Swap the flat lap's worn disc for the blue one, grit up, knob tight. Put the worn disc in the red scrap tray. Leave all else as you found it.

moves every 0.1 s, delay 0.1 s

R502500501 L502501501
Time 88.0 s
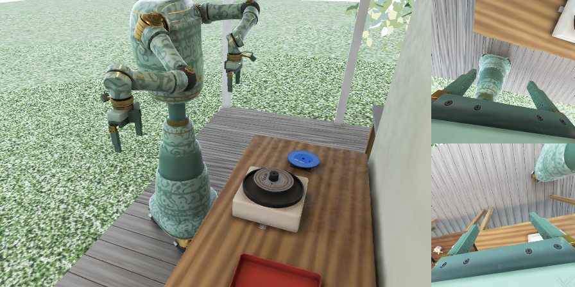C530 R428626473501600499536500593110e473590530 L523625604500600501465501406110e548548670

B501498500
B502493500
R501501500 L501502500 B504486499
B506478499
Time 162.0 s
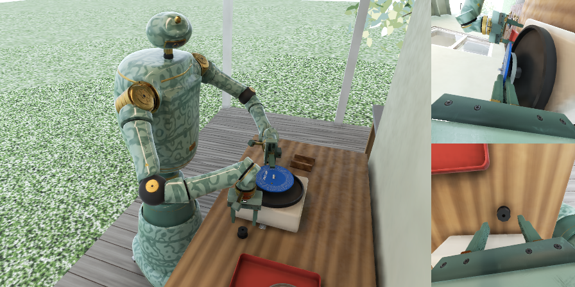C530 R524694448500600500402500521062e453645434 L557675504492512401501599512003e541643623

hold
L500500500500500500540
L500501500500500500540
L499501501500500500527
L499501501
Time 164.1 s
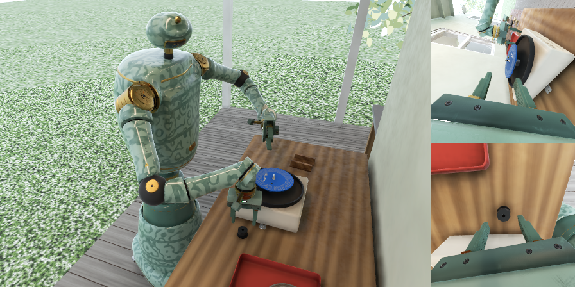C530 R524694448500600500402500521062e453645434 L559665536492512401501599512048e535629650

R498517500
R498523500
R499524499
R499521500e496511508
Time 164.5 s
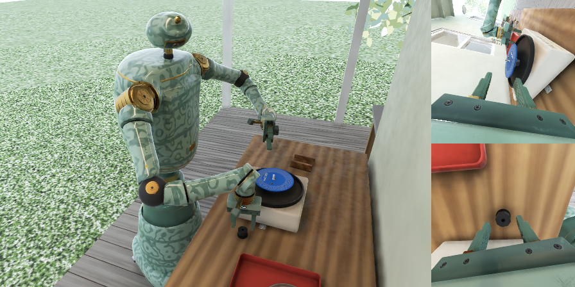C530 R523702448499600500402499520056e452649437 L559665536492512401501599512048e535629650

R499515501500500499500 Le502496500
R499508500
hold
hold
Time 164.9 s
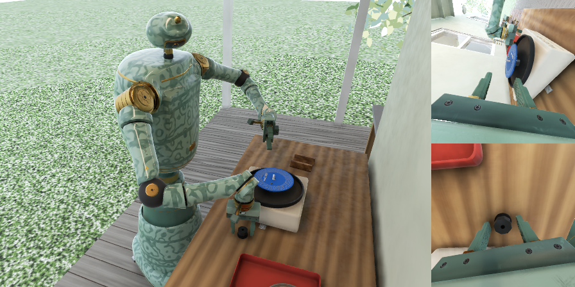C530 R523706448500600500402500520056e451651438 L559665536492512401501599512048e535628650

R500501501500500500460
R500501501500500500460
R500500500500500500460
hold
hold
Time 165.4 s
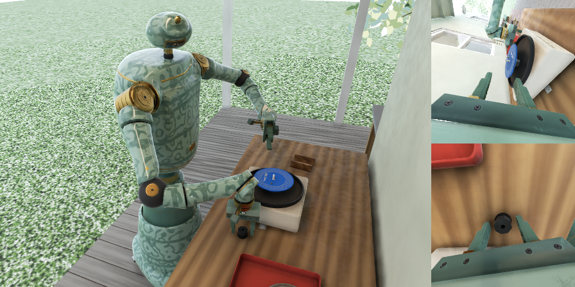C530 R523706448500600500402500520035e451651438 L559665536492512401501599512048e535629650

R499501500500500500465
hold
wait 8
R500490500
R500478500
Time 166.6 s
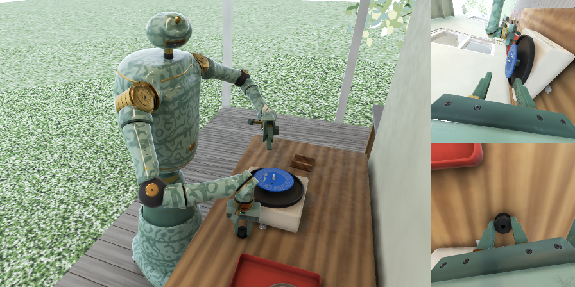C530 R523706448500600500402500520032e451650438 L559665536492512401501599512048e535629650

R501463501500497500500
R503453504500493500500
R506448507500487500500
R508449512500483501500
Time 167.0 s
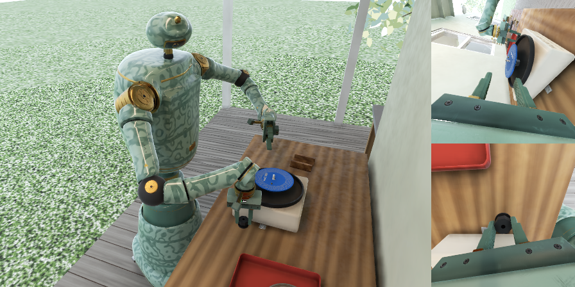C530 R524688449501600500401501513032e455642432 L559665536492512401501599512048e535629650

R513455518500481501500
R519462524500481500500
R525470532500481500500e538486513
R530478538500481500500e542491521
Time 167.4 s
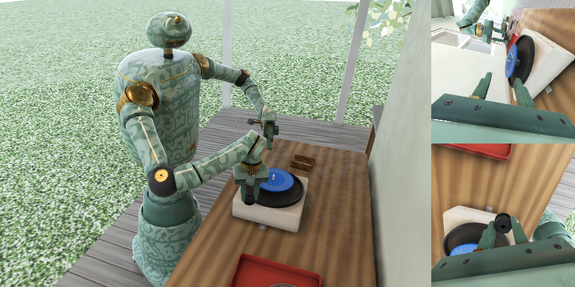C530 R531670457500600500401500486032e468633434 L559665536492512401501599512048e535629650

R532487541500481500500e542494528
R533493543500481499500
R533498543500481499500e536494533
R532501542500482499500
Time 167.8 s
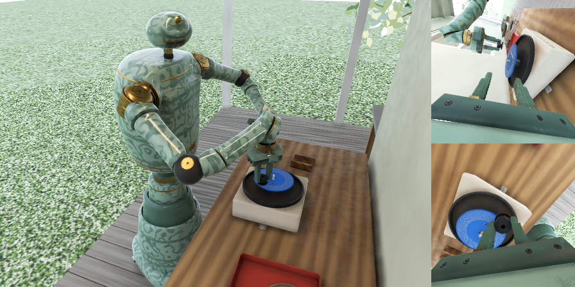C530 R545664475500600500409500458032e486630447 L559665536492512401501599512048e535628650

R527502534500485499500
R519502525500486499500
R510502513500478499500
R503501504500467499500
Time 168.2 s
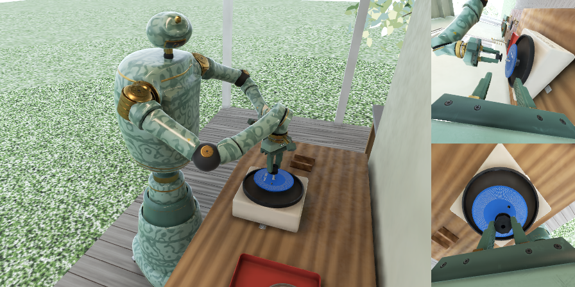C530 R556664488499600500422499437032e494630458 L559665536492512401501599512048e535628650

R500501500501461499500e499502500
R499502500500461499500
R499501499500461499500e500499498
R499501500500463500500
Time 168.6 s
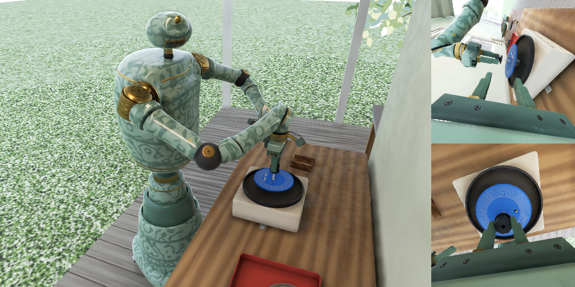C530 R556665489500600500469500405032e494631459 L559665536492512401501599512048e535628650

R500504500500477500500
R499508500
R499506500
hold
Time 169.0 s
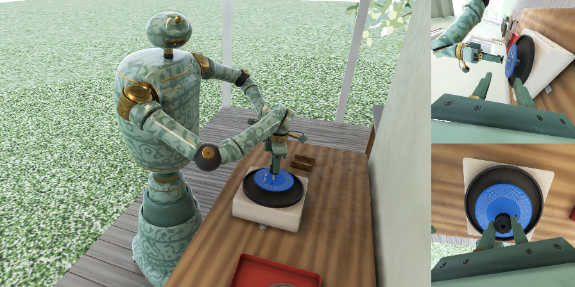C530 R556667489500600500497500400032e493633459 L559665536492512401501599512048e535628650

R500501500
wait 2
R500502500
hold
R500503500500499500500
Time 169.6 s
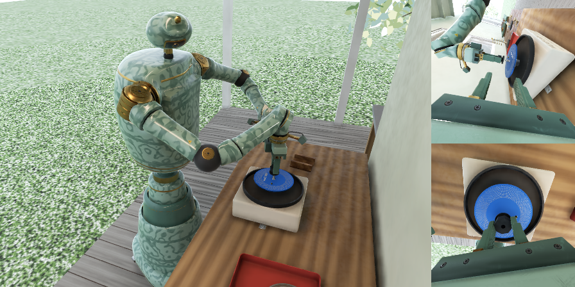C530 R556667489500600500496500400032e493633460 L559665536492512401501599512048e535628650

R500503500
R500504500
R500505500
R499506500
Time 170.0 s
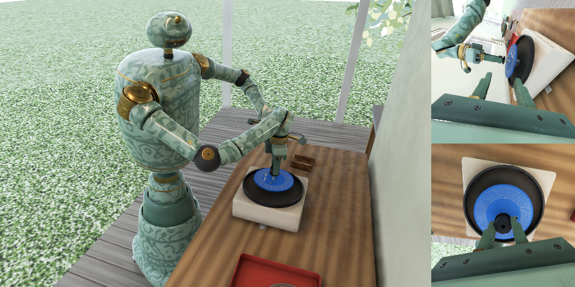C530 R556668489500600500497500400032e493634460 L559665536492512401501599512048e535628650

R499506500
hold
hold
hold
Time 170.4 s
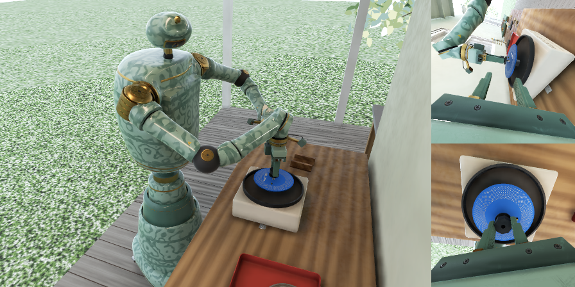C530 R556670489500600500497500400032e493635460 L559665536492512401501599512048e535628650

hold
R500502500
R500504500
R500507500
R500508500
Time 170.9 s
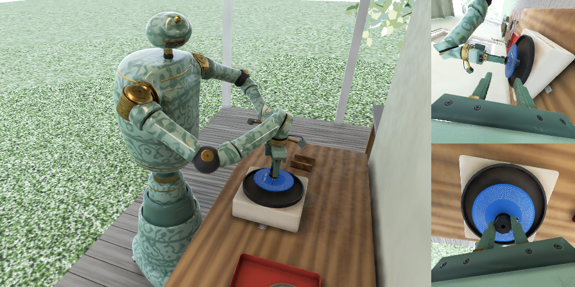C530 R556671489500600500497500400032e492636461 L559665536492512401501599512048e535628650

R500507500
R500505500500504499500
R501503500500522499500
R501503500500540500500
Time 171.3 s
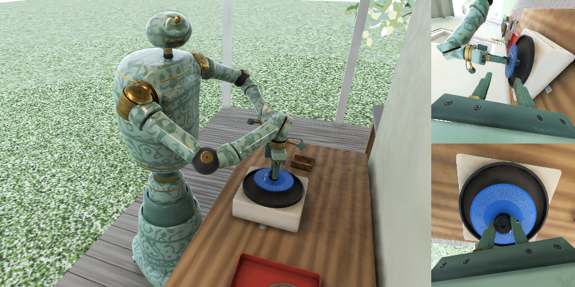C530 R556673488500600500491500400032e492636461 L559664536492512401501599512048e535628650

R501503500500549500500
R501503500500551500500
R501503501501551500500e500496496
R501504501501551500500
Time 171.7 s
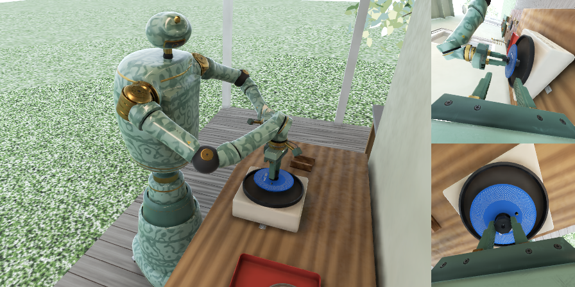C530 R556673488500600500428500431032e492633458 L559664536492512401501599512048e535628650

R501504501501552501500
R501504501501552501500
R501504501501552501500
R501504501501551501500e500495497
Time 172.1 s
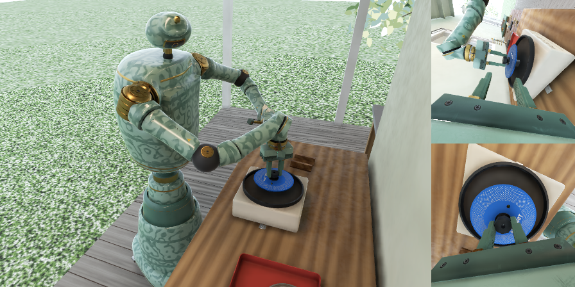C530 R556673488500600499400500500032e493630456 L558664536492512401501599512048e535628650

R501504501501551500500e500496498
R501504501502552500500e501495497
R501504502502552500500e501494497 L501501500
R501504502502552500500e501494497
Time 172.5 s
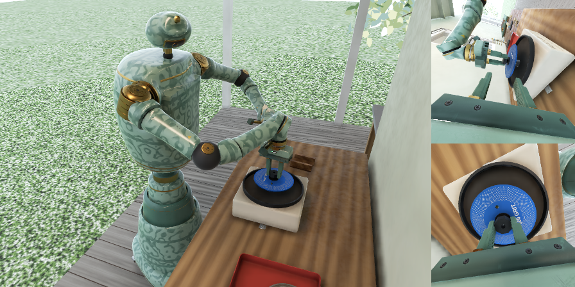C530 R556673488500600499428501569032e493627455 L559664536492512401501599512048e535628650

R502504501502552500500e501494497
R502504501502552500500
R502504501502551500500
R502504501502552500500
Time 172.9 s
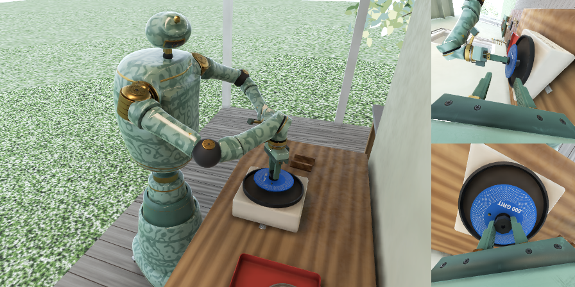C530 R556673488500600499495501600032e494623453 L559664536492512401501599512048e535628650

R502504501502552500500
R501504501502552500500
R501504501502552500500
R501504501501552500500
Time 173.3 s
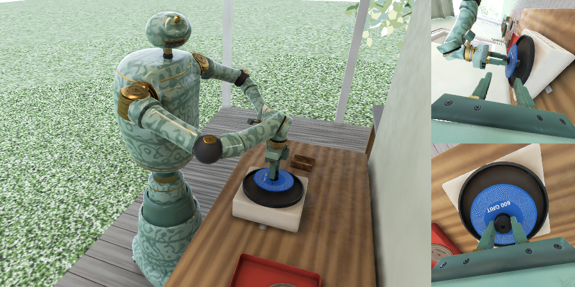C530 R556673488500600499566501575032e495619452 L559664536492512401501599512048e535628650

R501504501501551500500e500497498
R501504501501548500500
R501504501501531500500
hold
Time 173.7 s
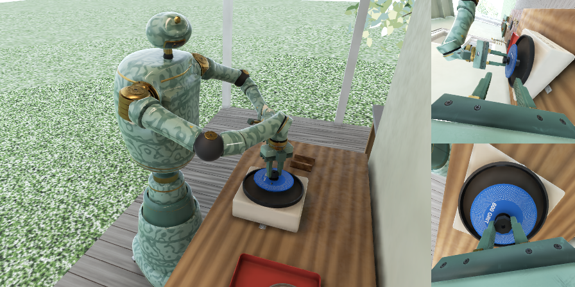C530 R556673488499600499599501515032e495617452 L559664536492512401501599512048e536629650

R501504501501502499500
hold
hold
R501505500501500500516
hold
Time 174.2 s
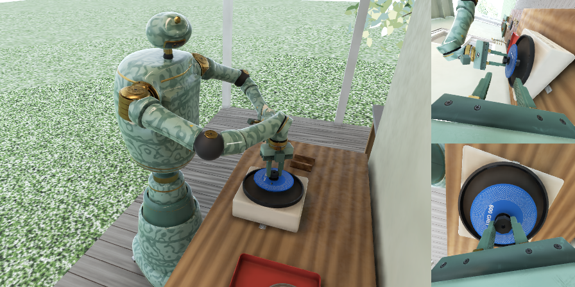C530 R556673488499600499599501511032e495617452 L559664536492512401501599512048e536629650

R500503501501500499500
R499500501
R499500500500497499500
R500501500500478500500
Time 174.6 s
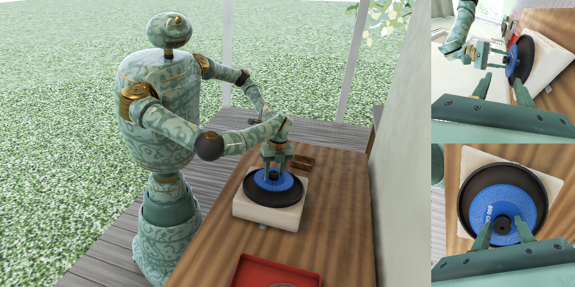C530 R556673489500600500599500511048e495618451 L559664536492512401501599512048e536628650

R500501500500458500500
R499501500500450500500
R499500500500448499500
R500500500500447499500
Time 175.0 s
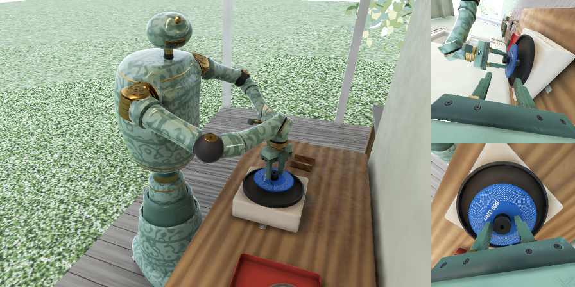C530 R556673488500600500576500565048e494621452 L559664536492512401501599512048e536628650

R500500500500447500500
R500501500500448500500
R499501500500448499500e498511504
R499500500499448499500
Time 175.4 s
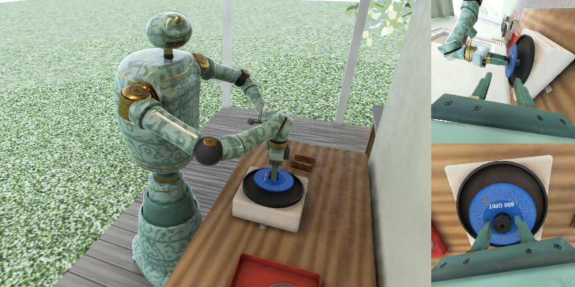C530 R556673488500600500507500600048e494624453 L559664536492512401501599512048e536628650

R499501500499447499500
R500501500500447499500
R500501500500448500500
R500500500499448500500e499509505
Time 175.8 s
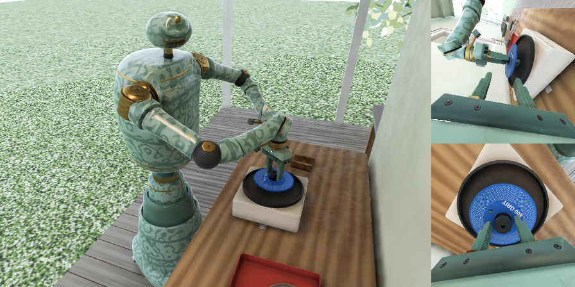C530 R556673488500600500434500575048e493627455 L559665536492512401501599512048e535628650

R499500500499448499500
R499500500500448499500
R500501500500448499500
R500501500500448499500
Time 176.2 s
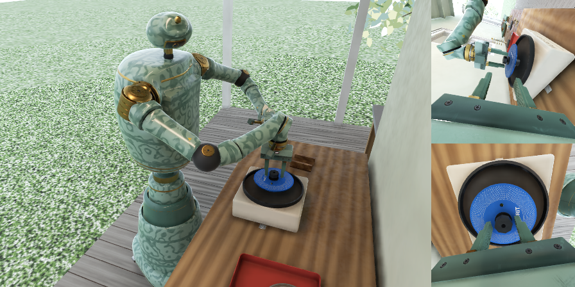C530 R556673488500600500400500507048e493631456 L559664536492512401501599512048e536628650

R500501500499448499500
R499500500499447499500e499508507
R499500500500447500500
R499501500500448500500
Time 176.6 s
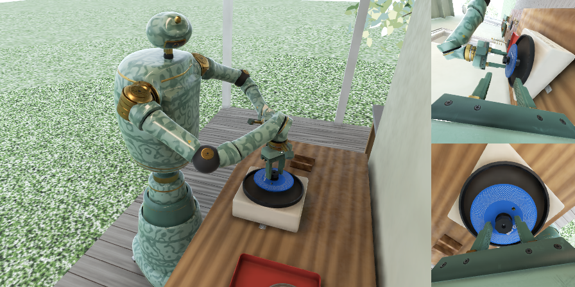C530 R556673489500600500425500434048e492634459 L559664536492512401501599512048e535628650

R500501500499448499500
R500500500499448499500e499509506
R500500500500449499500
R500500500500449499500
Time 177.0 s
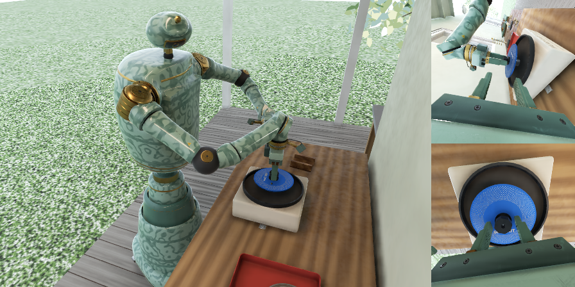C530 R556673488500600500493500400048e492638461 L559665536492512401501599512048e536629650

R499501500500447499500e499501501
R499501500500447499500
R500500499499452499500
R500501500499470500500
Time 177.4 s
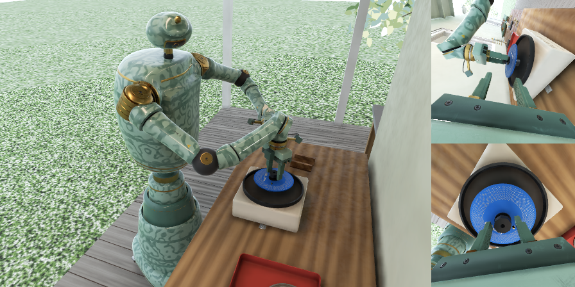C530 R556673488500600501565500424048e492639463 L559664536492512401501599512048e535628650

R499501501500489500500
R499501500
R499501499500500500460
R500501500500501500460
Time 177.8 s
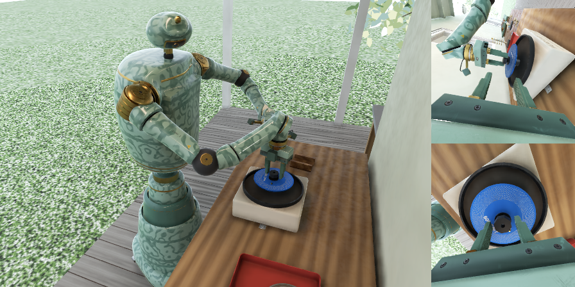C530 R556673488500600500578500438048e492639463 L559664536492512401501599512048e535628650

R500501500500501500460
R501500499500500500490
R501500499500504500490
R501500500500522500490
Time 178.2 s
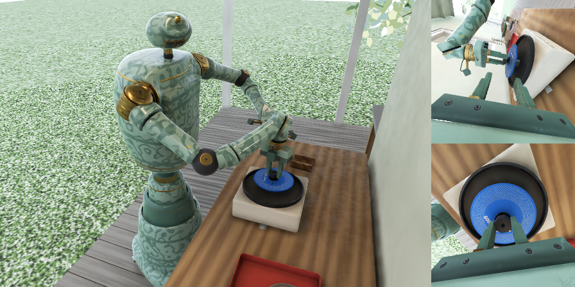C530 R556673488500600501578501437032e492639463 L559664536492512401501599512048e535628650

R501501500500542500500
R501501500500551501500
R501501500500553501500
R501501500501553501500e501493495
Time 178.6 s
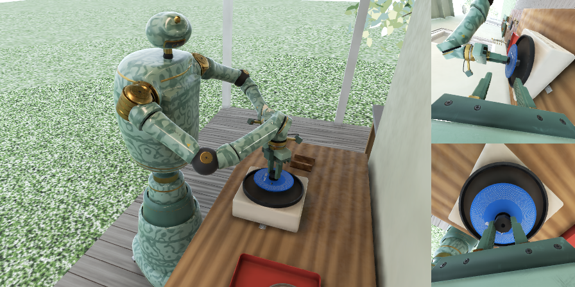C530 R556673488500600500528500404032e492636460 L559664536492512401501599512048e535628650

R501501500501553501500
R501501500501553501500
R501501500501554501500
R501501500502554501500
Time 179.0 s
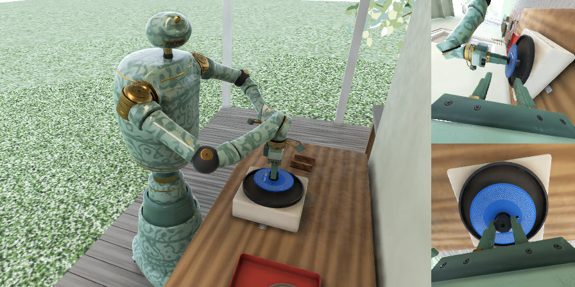C530 R556673488501600499452499412032e492632457 L559664536492512401501599512048e535628650

R501501500502553501500e501494496
R500501500501553501500
R500501500501553500500
R500501500501554500500
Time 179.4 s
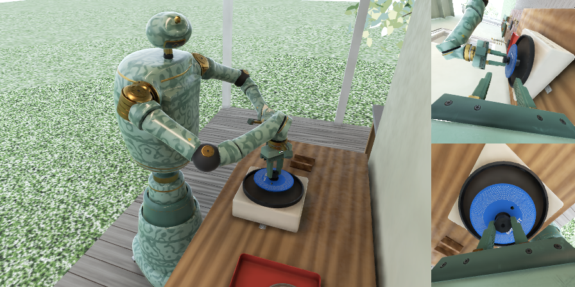C530 R556673488500600499404500472032e493629455 L559664536492512401501599512048e535628650

R500501500501553500500
R500501500501552500500
R500501500501552500500
R500501500501553500500e500495497
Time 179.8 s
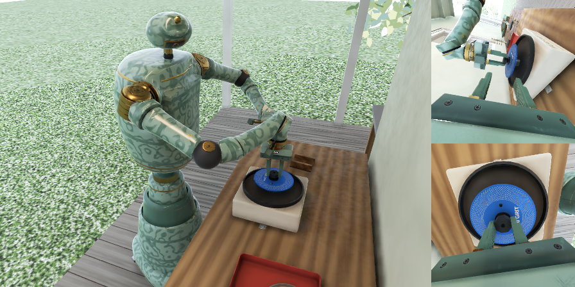C530 R556673488500600499412501548032e494625454 L559664536492512401501599512048e535628650

R500501500501552500500
R500501500501552500500
R500502500501552500500
R499502500501553500500
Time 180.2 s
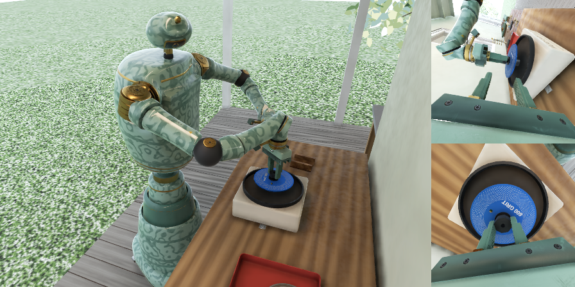C530 R556673488500600499472501596032e494622453 L559664536492512401501599512048e535628650

R499502501501553500500
R499502501501552500500
R499502501501552500500
R499502501501553500500
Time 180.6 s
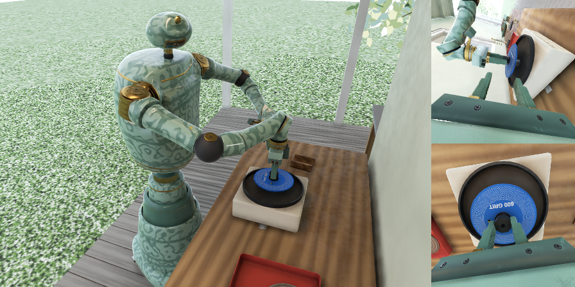C530 R556672488499600499548501587032e495617452 L559664536492512401501599512048e536628650

R499502501501552500500e500495498
R499502501501552500500
R499502501501549500500
R499502501501531500500
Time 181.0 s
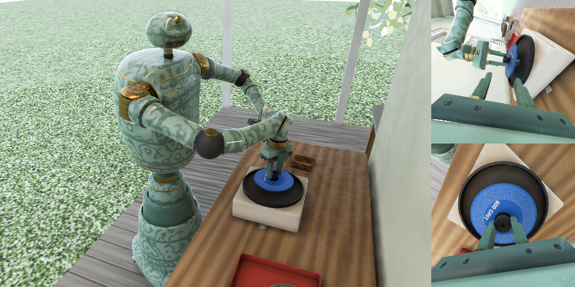C530 R556672488499600499596501528032e495614451 L559664536492512401501599512048e536628650

hold
hold
R499502501501500499500
hold
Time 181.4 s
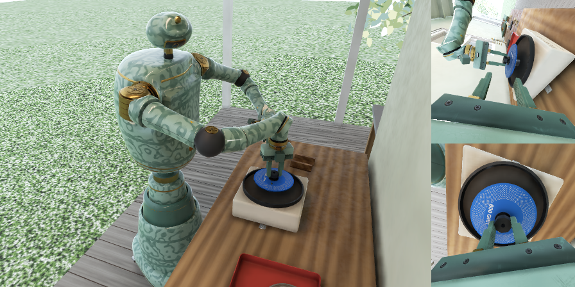C530 R556672488499600499599501510032e495613451 L559664536492512401501599512048e535628650

hold
R499502501501499500516
hold
hold
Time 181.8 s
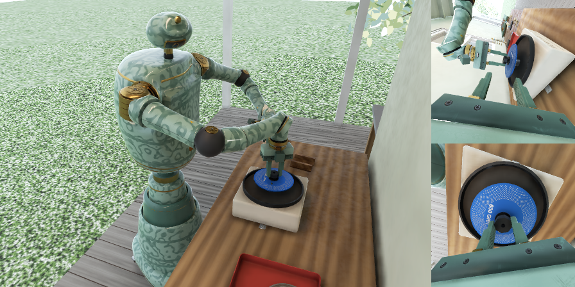C530 R556673488499600500599501510048e495613451 L559664536492512401501599512048e535628650

hold
R500501500500496499500
R500501500500478499500
R500500500500459499500
